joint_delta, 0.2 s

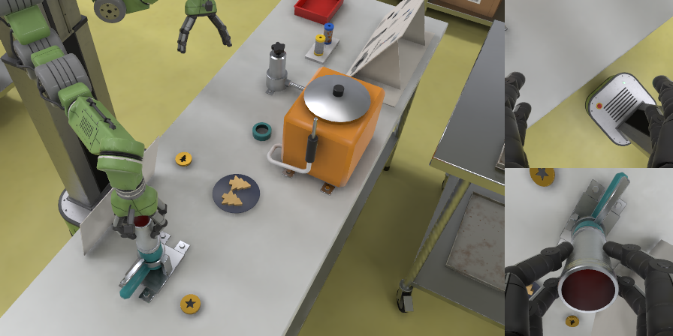R joints 30 21 71 13 48 -132 170, 545 -461 186, 0 0 -100, -87 -49 0, 29, tips 19 -23 146, 18 22 146, -18 22 146, -18 -23 146. L joints 29 -41 45 120 143 159 148, 335 195 139, 27 -40 -87, -68 -73 13, 126, tips 18 74 147, 18 -74 147, -18 -74 147, -18 74 147. Torso joints 773. Base. Camera 1018 -895 1187, -26 55 -80, 90 43 0

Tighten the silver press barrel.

R500503497499499501499495t500501500i500499500m500499500r500501500 L499501499500500500501500 B500500500
